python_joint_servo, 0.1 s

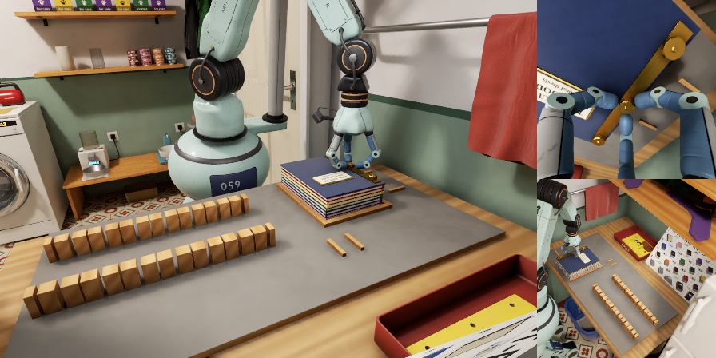R joints -34 17 125 -9 31 -51, 305 220 75, 0 0 -100, -5 100 0, 25, tips 0 -20 132, 18 10 132, -18 10 133. Torso joints 257. Base. Camera 884 -243 363, -84 36 -40, 41 91 -4
arm.servo_j([-0.593, 0.304, 2.173, -0.158, 0.541, -0.896])
arm.gripper.move(0.025)
arm.move_thumb(0.000, -0.020, 0.132)
arm.move_index(0.018, 0.010, 0.132)
arm.move_middle(-0.018, 0.010, 0.133)
torso.move(0.257)
base.move(0.000, 0.000, 0.000)

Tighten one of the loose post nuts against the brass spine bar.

arm.servo_j([-0.593, 0.306, 2.173, -0.157, 0.539, -1.168])
arm.gripper.move(0.015)
arm.move_thumb(0.000, -0.015, 0.132)
arm.move_index(0.014, 0.008, 0.132)
arm.move_middle(-0.013, 0.007, 0.132)
